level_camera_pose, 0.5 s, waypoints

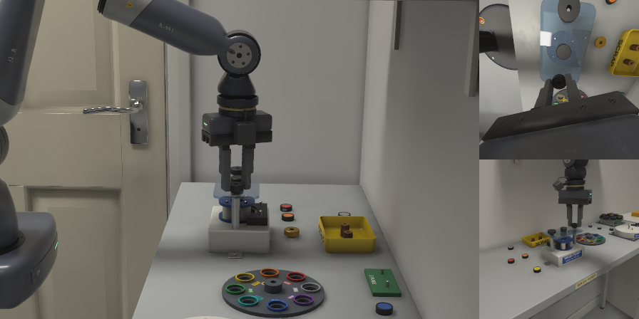R -3 362 1184, -1 100 0, 93 1 37, 27. Camera 1340, 0 26 97, 100 -1 0
R499591546499600500593501537027

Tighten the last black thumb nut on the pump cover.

R499590546499600500578501437023
